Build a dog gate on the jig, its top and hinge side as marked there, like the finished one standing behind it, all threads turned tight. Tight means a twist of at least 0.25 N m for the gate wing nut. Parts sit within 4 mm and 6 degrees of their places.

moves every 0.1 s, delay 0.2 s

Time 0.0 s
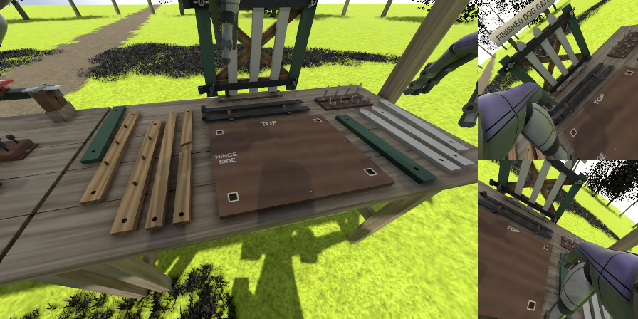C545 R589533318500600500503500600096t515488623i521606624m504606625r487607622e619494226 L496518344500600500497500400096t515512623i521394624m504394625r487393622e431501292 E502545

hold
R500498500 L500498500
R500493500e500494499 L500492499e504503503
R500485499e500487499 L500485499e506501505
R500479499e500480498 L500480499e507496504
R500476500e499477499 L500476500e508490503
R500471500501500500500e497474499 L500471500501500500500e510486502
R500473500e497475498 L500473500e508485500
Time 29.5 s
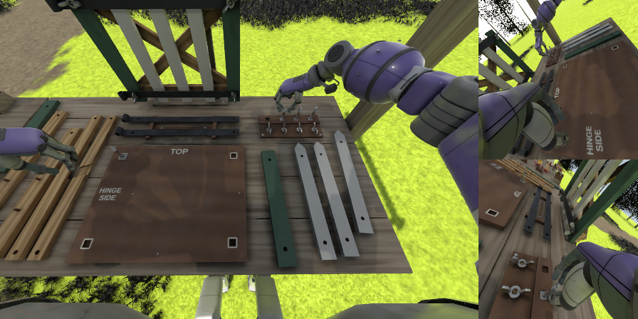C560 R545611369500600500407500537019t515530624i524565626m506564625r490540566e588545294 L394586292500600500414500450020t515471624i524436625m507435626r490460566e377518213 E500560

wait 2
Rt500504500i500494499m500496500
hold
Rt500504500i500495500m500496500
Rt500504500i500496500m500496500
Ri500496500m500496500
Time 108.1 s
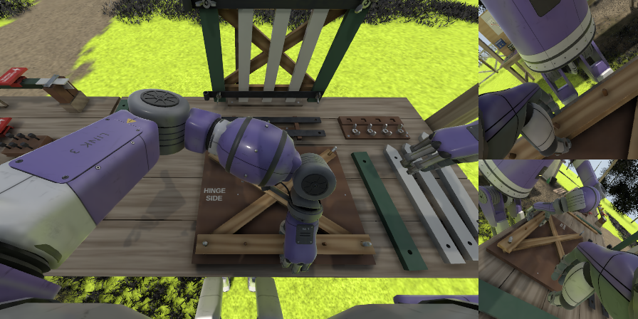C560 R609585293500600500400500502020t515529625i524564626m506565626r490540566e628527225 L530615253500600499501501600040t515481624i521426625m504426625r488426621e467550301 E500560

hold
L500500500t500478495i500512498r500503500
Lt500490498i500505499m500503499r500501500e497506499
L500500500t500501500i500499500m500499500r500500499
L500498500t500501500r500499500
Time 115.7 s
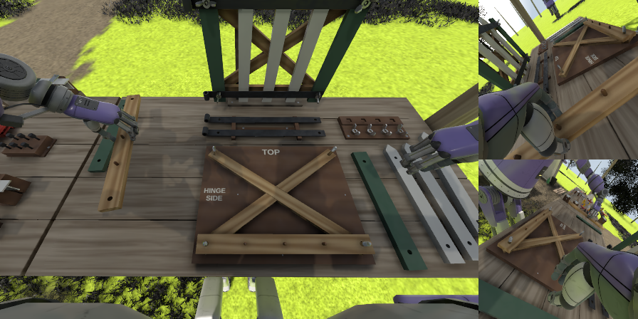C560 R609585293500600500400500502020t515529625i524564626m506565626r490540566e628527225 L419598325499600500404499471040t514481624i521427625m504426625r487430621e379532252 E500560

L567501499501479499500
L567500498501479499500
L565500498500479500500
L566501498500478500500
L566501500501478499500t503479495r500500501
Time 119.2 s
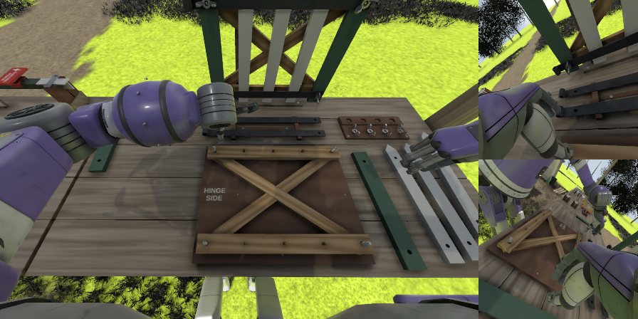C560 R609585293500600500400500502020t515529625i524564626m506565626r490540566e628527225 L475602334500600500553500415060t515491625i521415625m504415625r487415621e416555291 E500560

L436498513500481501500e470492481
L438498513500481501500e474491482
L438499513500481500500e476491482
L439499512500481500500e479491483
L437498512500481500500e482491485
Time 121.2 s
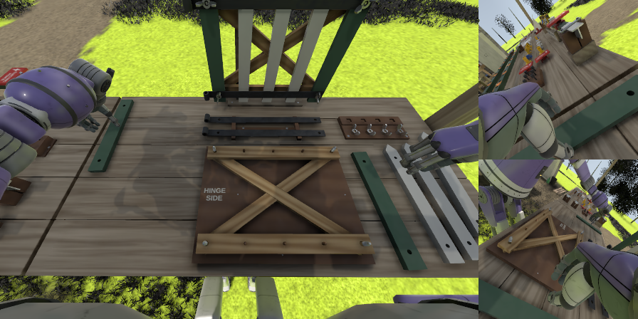C560 R609585293500600500400500502020t515529625i524564626m506564626r490540566e628527225 L374617354500600500600500505061t515491625i521415625m504415625r487415621e401552281 E500560

hold
hold
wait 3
L500507500e502499503
L499514500e505502504
L500515500e506505504
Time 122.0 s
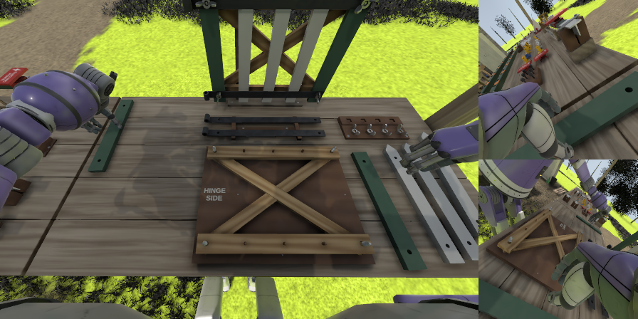C560 R609585293500600500400500502020t515529625i524564626m506565626r490540566e628527225 L374619354500600500600500504061t515491625i521415625m504415625r487415621e402552281 E500560

L500513500e505506503
L500507500
hold
hold
hold
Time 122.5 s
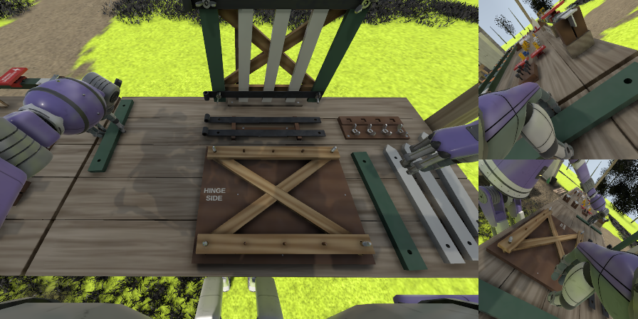C560 R609585293500600500400500502020t515529625i524564626m506565626r490540566e628527225 L374624354500600500600500504061t515491625i521415625m504415625r487415621e404554282 E500560

Lt500498500i500503500m500503500r500503500
Lt500492500i500509500m500508500r500509500
Lt500497500i500502500m500501500r500506500
Lt501487498i500506499m500503499r500505500
Lt500501500i500504500m500504500r500503500
Lt500503500i500505500r500501500
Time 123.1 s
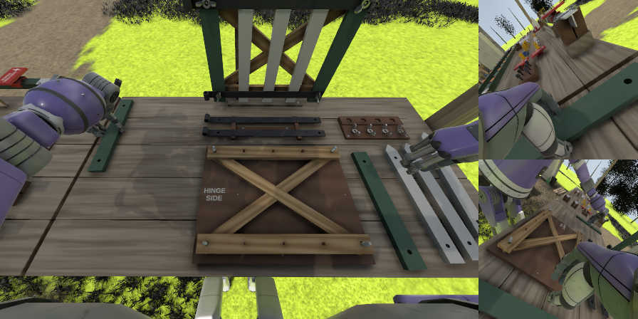C560 R609585293500600500400500502020t515529625i524564626m506565626r490540566e628527225 L374624354500600500600500505050t515485625i521421625m504419625r487422621e404554282 E500560

Li500499500m500504500r501500500
Lt500489499i500502500m500501500r500501500
Lt501477497i500510499m500504499r500502500
Lt502468492i499517497m500508498r500504500
Lt502469492i499518496m501510497r500505499
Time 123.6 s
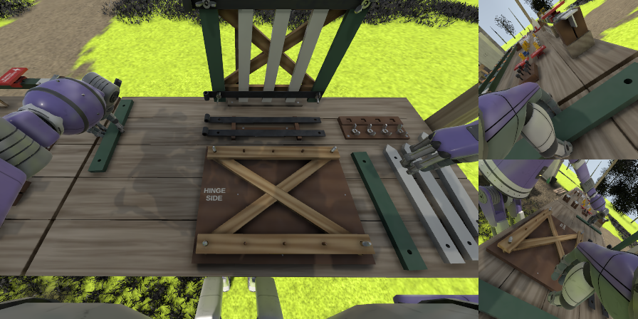C560 R609585293500600500400500502020t515529625i524564626m506565626r490540566e628527225 L374624354500600500600500505046t515484625i521423625m504423625r487423622e404554282 E500560

Li499519496m501512497
Lt502472493
Lt501474494i500517497m500510498
Lt500476495i500514498m500509498r501503500
Lt500479495i500512498m500508498
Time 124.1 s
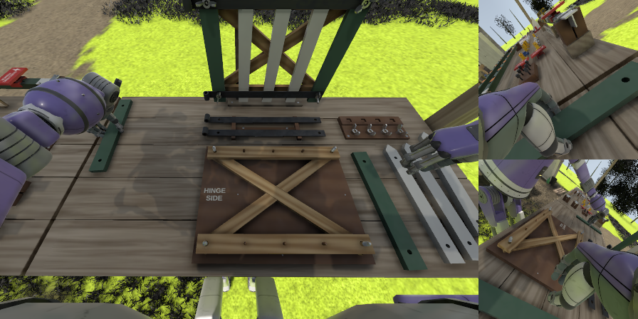C560 R609585293500600500400500502020t515529625i524564626m506565626r490540566e628527225 L374624354500600500600500504044t516483625i521424626m504424625r488424621e404554282 E500560

L500499500t499481496i500511498m501507498
L500490500t499483497
L500478501t499482497
L500465501500500499500t500480496i500511498
L500457500t500478496i500512498
L499457500
L500463500
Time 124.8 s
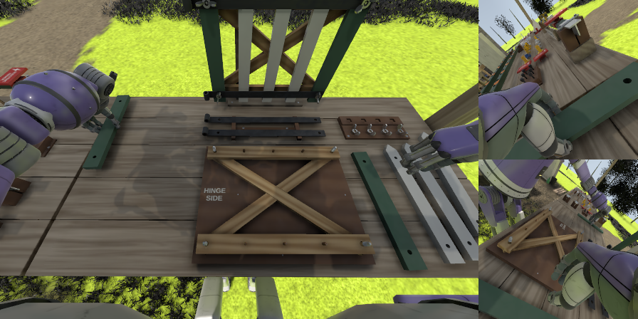C560 R609585293500600500400500502020t515529625i524564626m506564626r490540566e628527225 L374614354500600500600500505045t515484625i521424625m504424625r488424622e399549280 E500560

L500473500
L500481500
L500490500
hold
hold
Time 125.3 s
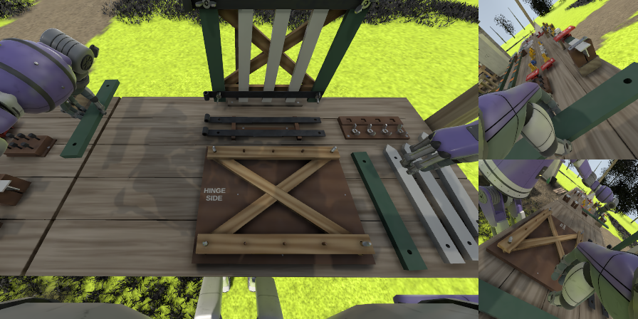C560 R609585293500600500400500502020t515529625i524564626m506564626r490540566e628527225 L374598354501600500600499505045t515484625i521424625m504424625r488424622e397544279 E500560

hold
B500499500
B499496500
B498491500
B497486500
B495481500
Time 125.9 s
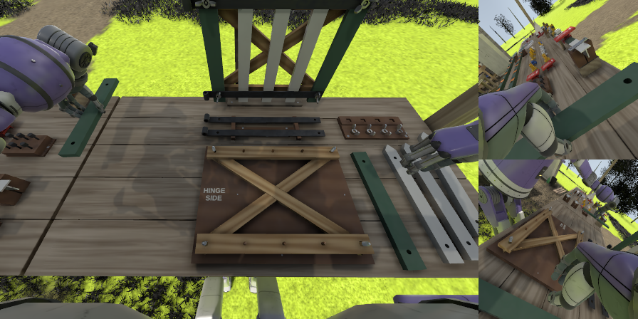C560 R609585293501600500400501502020t515529625i524564626m506565626r490540566e629527225 L374598354501600500600499505045t515484625i521424625m504424625r488424622e397544279 E500560

B494476500
B494473500
B493470500
B492467499
B491464499
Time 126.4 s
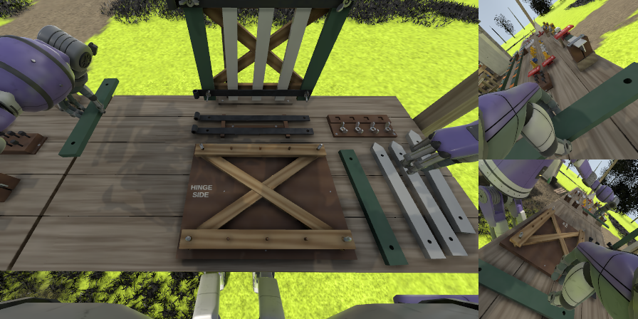C560 R609585293500600500400500502020t515529625i524564626m506565626r490540566e626527225 L374598354501600500600499505045t515484625i521424625m504424625r488424622e395544279 E500560

B491463500
B491462500
B491462500
B491462500
B492463500
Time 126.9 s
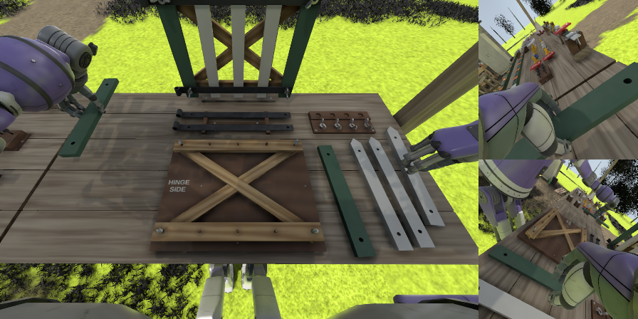C560 R609585293500600500400500502020t515529625i524564626m506565626r490540566e628527225 L374598354501600500600499505045t515484625i521424625m504424625r488424622e397544279 E500560

B492464499
B492466499
B492469500
B493472500
B494476500
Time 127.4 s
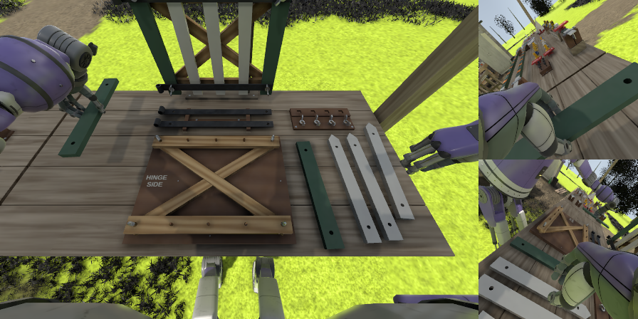C560 R609585293500600500400500502020t515529625i524564626m506565626r490540566e628527225 L374598354501600500600499505045t515484625i521424625m504424625r488424622e396544279 E500560

B496480500
B497485500
B498489500
hold
hold
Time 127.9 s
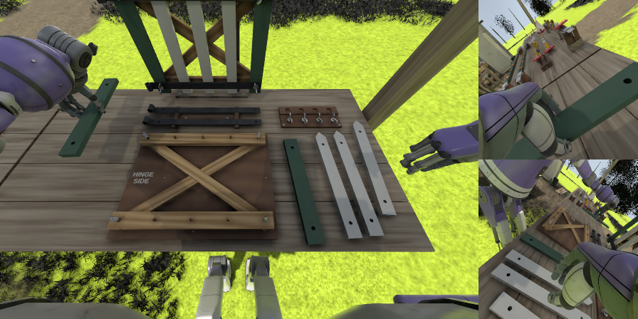C560 R609585293500600500400500502020t515529625i524564626m506564626r490540566e628527225 L374598354500600500600500505045t515484625i521424625m504424625r488424622e396544279 E500560

hold
hold
hold
Lt501478496m500507499
hold
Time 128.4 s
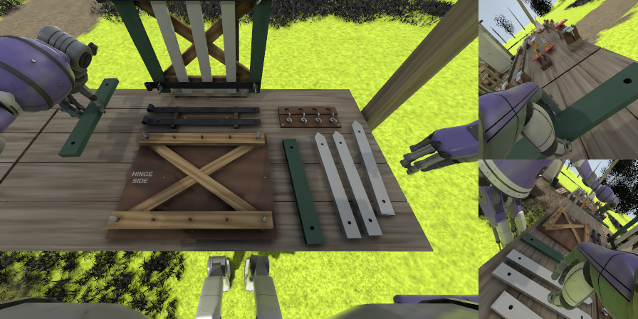C560 R609585293500600500400500502020t515529625i524564626m506565626r490540566e628527225 L374598354501600500600499505045t515484625i521424625m504424625r488424622e397544279 E500560

hold
L507500491
L516501481500501500500
L525502469t501479496i499511498m500506498
L532502461500501500500
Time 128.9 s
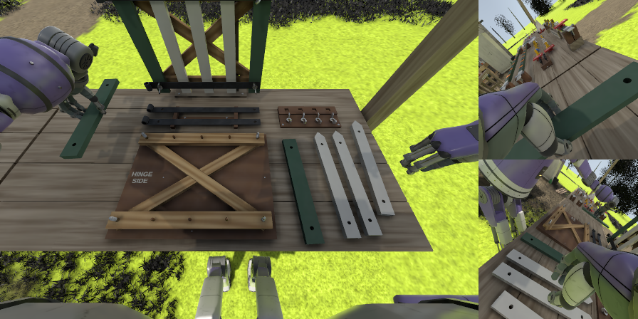C560 R609585293500600500400500502020t515529625i524564626m506564626r490540566e628527225 L377598350500600500600500504045t516484625i521424625m504424626r488424622e394545275 E500560

L537503455500502500500
L540503453
L540503452499502500500e488497479
L540503452
L539503452499501499500
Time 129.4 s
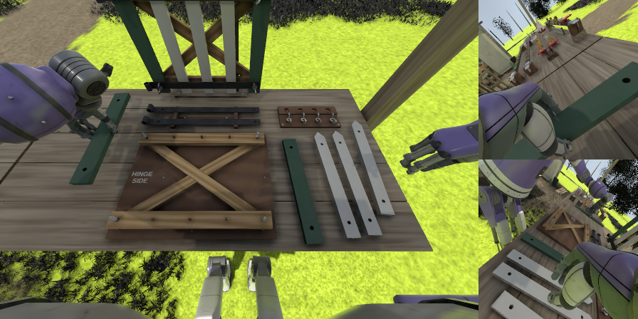C560 R609585293500600500400500502020t515529625i524564626m506564626r490540566e628527225 L396600328500600501600500501045t516484625i521424625m504424625r488424622e385545262 E500560

L536503456499501499500
L531503463499502500500e498498497
L527503468e499492503
L520501477e499489505
L513500485e500492505
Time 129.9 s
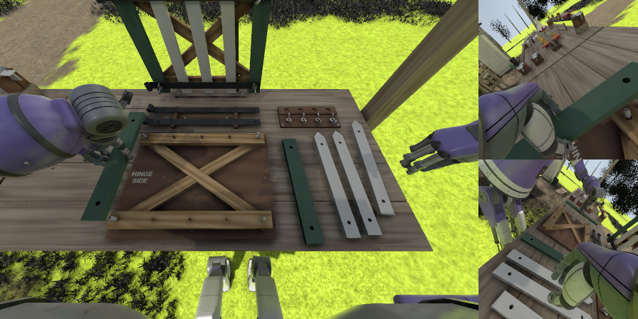C560 R609585293500600500400500502020t515529625i524564626m506564626r490540566e628527225 L414601306499600501600501498045t516484625i521424625m504424625r488424622e383544258 E500560

L507500492e500495503
Lt500478496i500512498
L500500500
hold
hold
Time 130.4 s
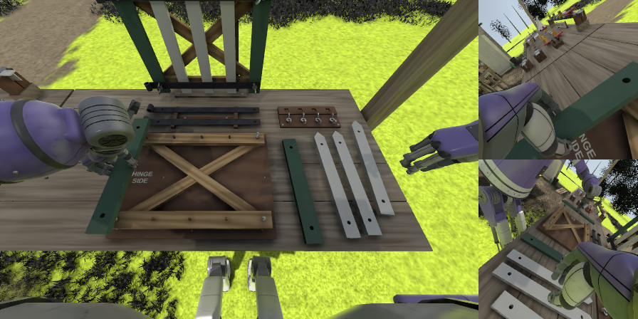C560 R609585293500600500400500502020t515529625i524564626m506565626r490540566e628527225 L417602302500600501600500498045t516484625i521424625m504424625r488424622e383542259 E500560

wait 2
L500504500
L500508500500501500500
L500510500
L500508500
L500507500
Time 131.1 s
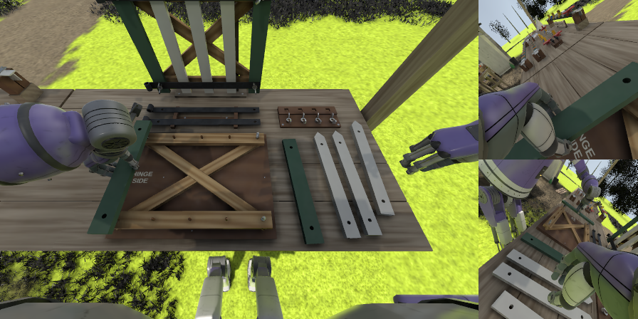C560 R609585293500600500400500502020t515529625i524564626m506565626r490540566e628527225 L417605302500600500600500497045t516484625i521424625m504424625r488424622e383543259 E500560

L500507500t499479496m500506499
hold
L500501500
hold
hold
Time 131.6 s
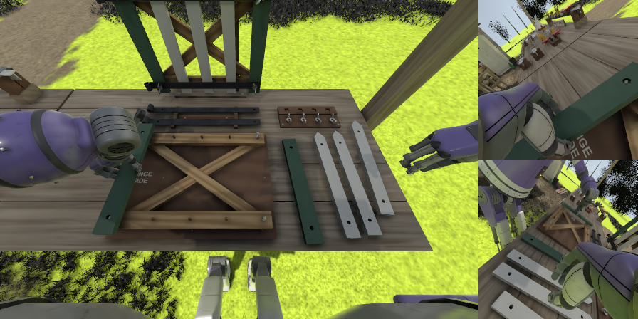C560 R609585293500600500400500502020t515529625i524564626m506564626r490540566e628527225 L417607302500600500600500497045t516484625i521424625m504424625r488424622e384544259 E500560

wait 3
L500505500
L500510499500499501500
L500510499
L500508500
hold
hold
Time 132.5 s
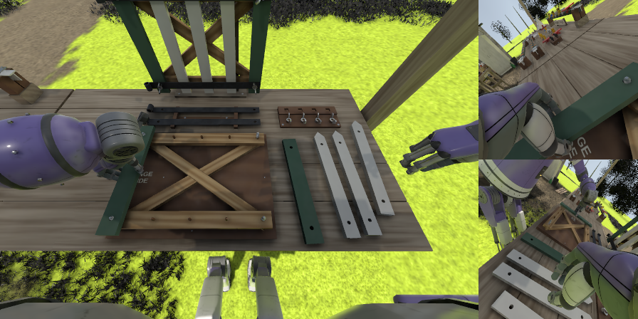C560 R609585293500600500400500502020t515529625i524564626m506564626r490540566e628527225 L417611302499600500600501498045t515484625i521424625m504424625r488424622e385546260 E500560

L500500500
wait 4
Rt500499500i500502501
Rt500491501i500512502m500507501r500499505
Rt500476502i499525502m500518503r499502526
Rt500467500i498534499m499533501r498528551
Rt500469497i497525497m498532498r498557548
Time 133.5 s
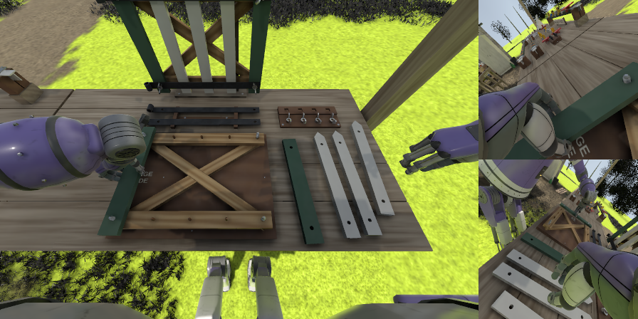C560 R609585293500600500400500502032t515524626i524572627m506569626r490539570e628527225 L417612302499600500600501498045t515484625i521424625m504424625r488424622e385546260 E500560

Ri498515496m498521497r499557525
Rm499510498r499538503
Rr500517498
hold
hold
